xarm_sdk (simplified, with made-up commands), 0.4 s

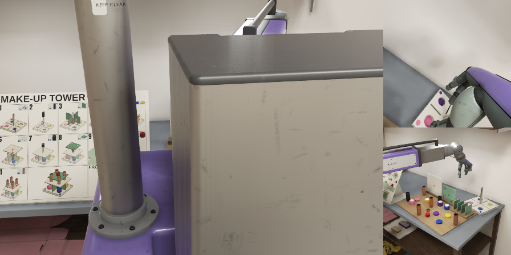R 708 -265 238, 0 0 -100, 99 -14 0, 50, tips 15 8 124, 18 88 123, 4 57 113, -9 31 79, -18 32 71. Base. Camera -404 132 538, 91 -13 -39, -14 -99 -1
arm.set_servo_cartesian([708.2, -264.8, 237.7, -179.9, -0.1, 82.1])
arm.set_gripper_position(458)
arm.move_thumb(15.0, 7.8, 124.1)
arm.move_index(18.4, 88.4, 122.7)
arm.move_middle(4.2, 57.4, 113.5)
arm.move_ring(-8.8, 31.4, 78.6)
arm.move_little(-18.3, 32.4, 70.5)
base.move(0.0, 0.0, 0.0)

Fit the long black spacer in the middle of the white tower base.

arm.set_gripper_position(850)
arm.move_thumb(15.1, -9.4, 121.8)
arm.move_index(23.4, 103.4, 119.1)
arm.move_middle(6.1, 104.4, 123.1)
arm.move_ring(-8.8, 30.9, 77.1)
arm.move_little(-17.7, 31.9, 70.8)
